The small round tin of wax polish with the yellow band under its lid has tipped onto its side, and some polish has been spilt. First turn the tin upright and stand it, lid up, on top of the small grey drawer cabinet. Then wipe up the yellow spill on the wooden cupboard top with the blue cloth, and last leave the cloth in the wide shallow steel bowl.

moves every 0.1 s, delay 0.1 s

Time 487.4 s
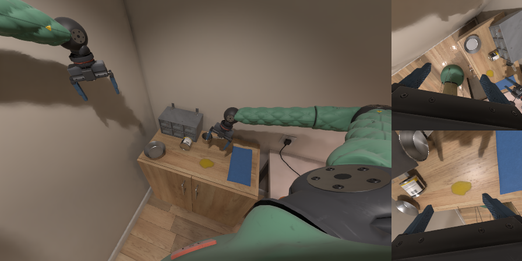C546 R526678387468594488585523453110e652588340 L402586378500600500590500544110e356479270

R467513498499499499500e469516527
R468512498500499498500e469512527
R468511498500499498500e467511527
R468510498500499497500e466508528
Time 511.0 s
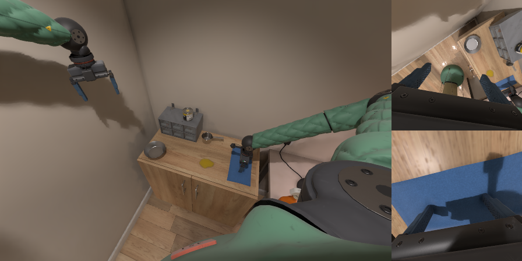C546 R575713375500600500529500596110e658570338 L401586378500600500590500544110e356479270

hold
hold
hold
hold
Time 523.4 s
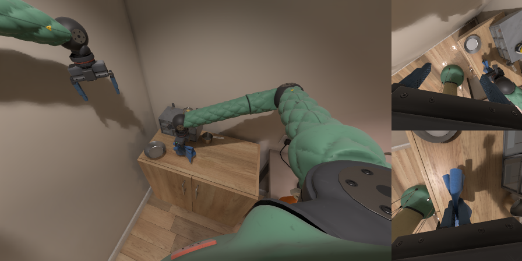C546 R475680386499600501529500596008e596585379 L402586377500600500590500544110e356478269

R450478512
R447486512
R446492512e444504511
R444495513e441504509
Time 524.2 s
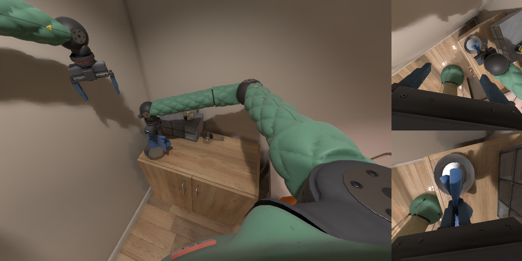C546 R436673396500600500529500596008e561586385 L403586377500600500590500544110e357478269

R484498503
hold
hold
hold
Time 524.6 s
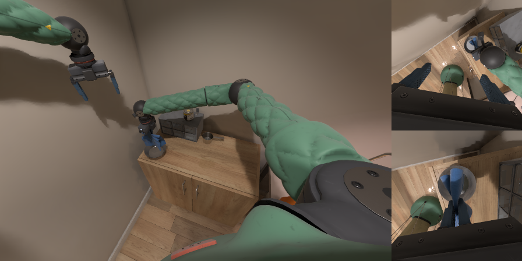C546 R430672398500600501529500596008e553586385 L403586377500600500590500544110e358478269

hold
hold
R501499500 L500499499
R502499500
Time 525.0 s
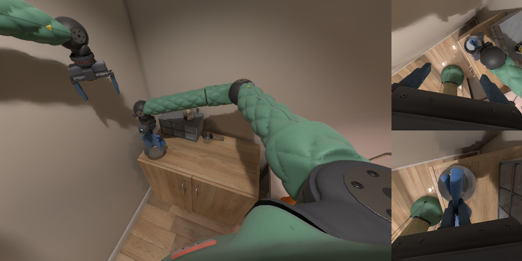C546 R430673398500600500529500596008e553586385 L403586377500600500590500544110e357478269

hold
R501499499
hold
hold
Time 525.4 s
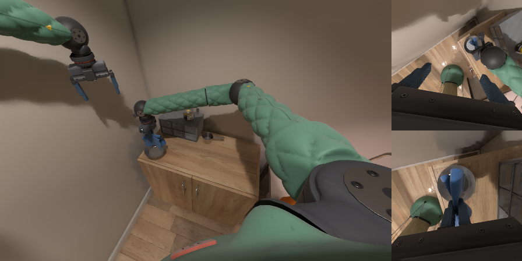C546 R430673398500600500529500596008e553586385 L403586377500600500590500544110e357478269

hold
hold
hold
hold
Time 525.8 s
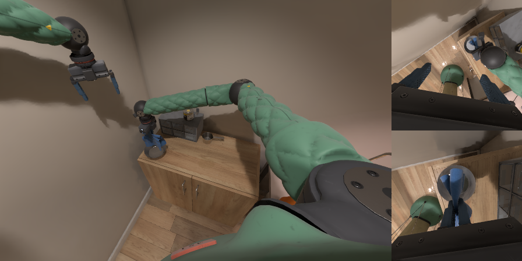C546 R430673398500600500529500596008e553586385 L403586377500600500590500544110e357478269

hold
hold
hold
R501507499
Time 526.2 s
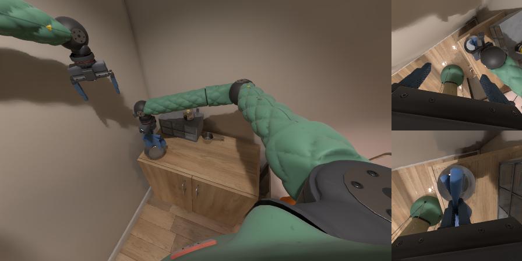C546 R430673398500600500529500596008e553586385 L403586377500600500590500544110e357478269

R501517499
R501530499
R500536500
R500541499e486524493
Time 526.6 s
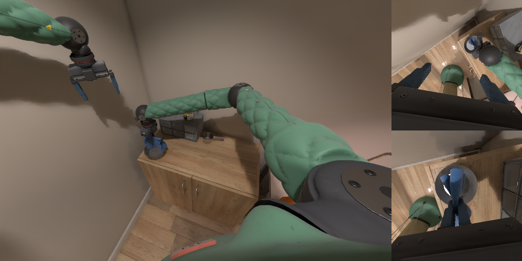C546 R430684399500600500529500596008e551593384 L403586377500600500590500544110e357478269

R500541499e484522493
R500542499
R500540499
R501534499
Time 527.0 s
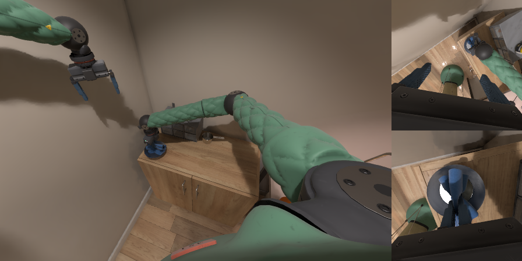C546 R430699398500600500529500596008e549598382 L403586377500600500590500544110e358478269

R501524499
R500511499
hold
R500498500
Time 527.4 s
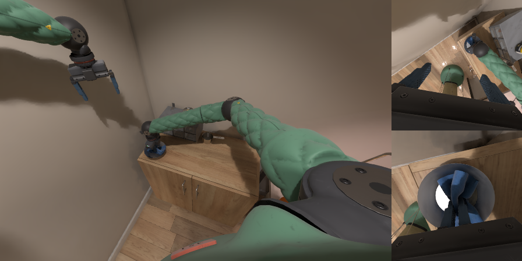C546 R430709398500600500529500596008e547605380 L403586377500600500590500544110e357478269

hold
R501498499500500500540
R501498499500500500540
R500498499500500500540
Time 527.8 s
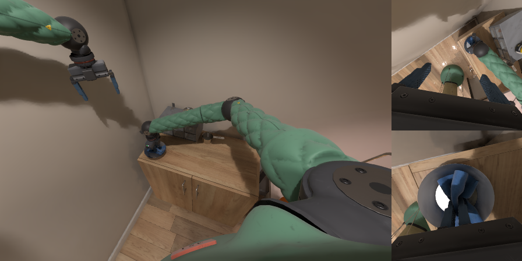C546 R430708399500600500529500596025e547605380 L403586377500600500590500544110e357478269

R500499500500500500525
hold
R501498499
R501496498
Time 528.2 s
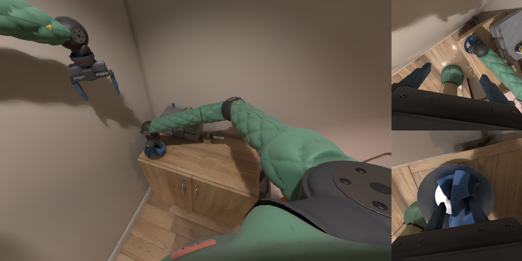C546 R430709399500600500529500596050e547605380 L403586377500600500590500544110e357478269

R501489499
R500480499e495491503
R500467499
R502459497
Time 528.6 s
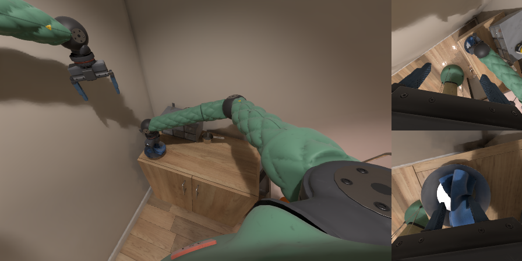C546 R430701398499600500529500596050e548600381 L403586377500600500590500544110e357478269

R509456494
R515458488
R522463483e520483505
R527467479500500500500
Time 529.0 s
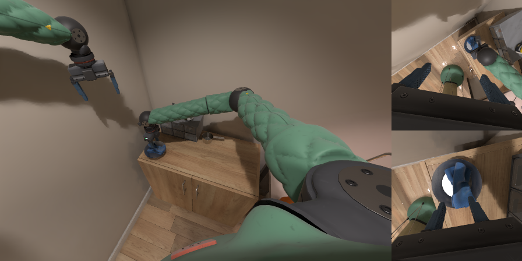C546 R434686395499600501529500596050e554595383 L403586377500600500590500544110e357478269

R531469477
R530471476
R525476480
R517482485
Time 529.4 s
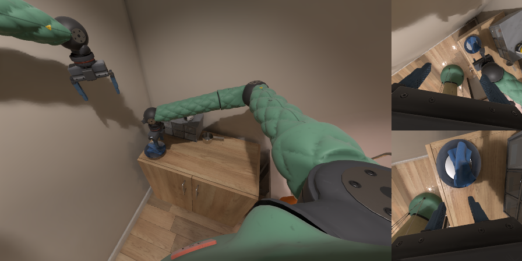C546 R447673386499600501529499596050e570587384 L403586377500600500590500544110e357478269

R509490492
R503496497
hold
hold
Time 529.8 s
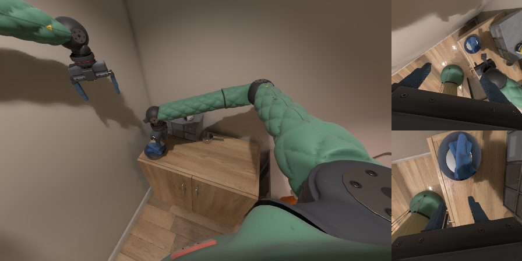C546 R449671384499600501529500596050e572586384 L403586377500600500590500544110e357478269

hold
R500498498
R500497497
R499497497
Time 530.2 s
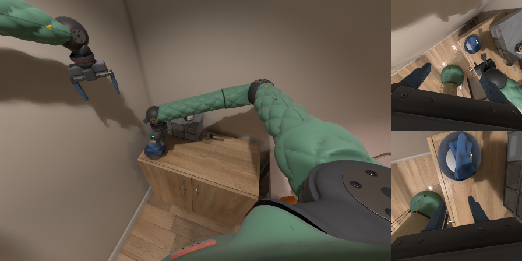C546 R449671384499600501529500596050e572586384 L403586377500600500590500544110e357478269

hold
hold
hold
hold
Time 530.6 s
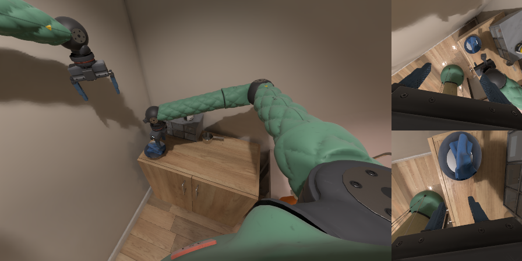C546 R449671384499600501529500596050e572586384 L403586377500600500590500544110e357478269

hold
hold
hold
hold
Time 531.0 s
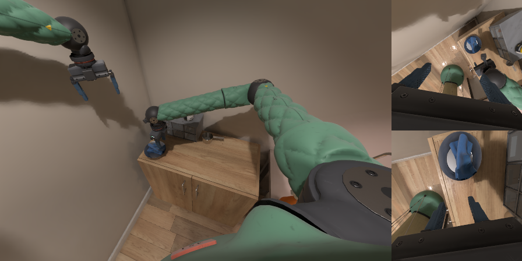C546 R449671384499600501529500596050e572586384 L403586377500600500590500544110e357478269

hold
hold
hold
hold
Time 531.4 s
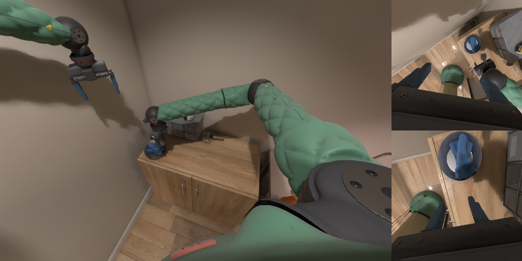C546 R449671384499600501529500596050e572586384 L403586377500600500590500544110e357478269

hold
hold
hold
hold
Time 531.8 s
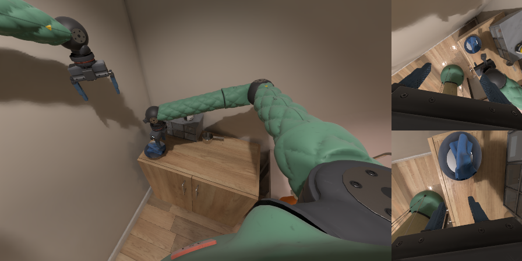C546 R449671384499600501529500596050e572586384 L403586377500600500590500544110e357478269

done
